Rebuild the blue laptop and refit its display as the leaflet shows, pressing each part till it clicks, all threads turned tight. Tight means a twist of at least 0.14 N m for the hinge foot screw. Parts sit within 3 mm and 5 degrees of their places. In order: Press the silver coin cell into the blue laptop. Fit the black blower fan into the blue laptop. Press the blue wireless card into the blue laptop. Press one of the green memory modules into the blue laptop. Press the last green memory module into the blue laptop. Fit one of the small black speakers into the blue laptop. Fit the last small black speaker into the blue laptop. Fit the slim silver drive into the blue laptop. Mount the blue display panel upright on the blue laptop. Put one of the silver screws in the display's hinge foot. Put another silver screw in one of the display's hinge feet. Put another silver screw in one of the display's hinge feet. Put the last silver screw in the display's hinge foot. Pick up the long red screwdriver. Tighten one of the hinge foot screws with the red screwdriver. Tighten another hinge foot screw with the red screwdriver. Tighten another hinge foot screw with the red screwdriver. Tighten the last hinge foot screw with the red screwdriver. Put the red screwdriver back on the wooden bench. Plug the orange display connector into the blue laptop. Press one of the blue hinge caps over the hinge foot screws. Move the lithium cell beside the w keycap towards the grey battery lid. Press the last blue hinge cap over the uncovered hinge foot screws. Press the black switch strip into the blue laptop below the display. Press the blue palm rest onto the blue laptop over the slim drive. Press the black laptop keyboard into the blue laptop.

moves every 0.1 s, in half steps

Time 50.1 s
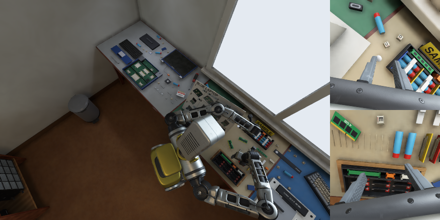C565 R620801281500600500587500451083e608719215 L643799351515587547596498473035e572734357

L490530525503508505500
L497516507
L499502502500500500500
hold
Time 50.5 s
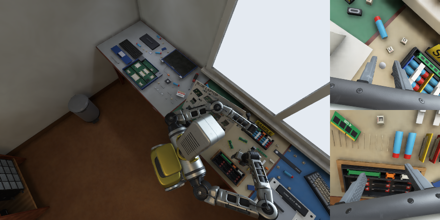C565 R620801281500600500587500451083e608719215 L642803355515586548595501470035e572735360

L500500500
L500514500
L501536498
L501552498
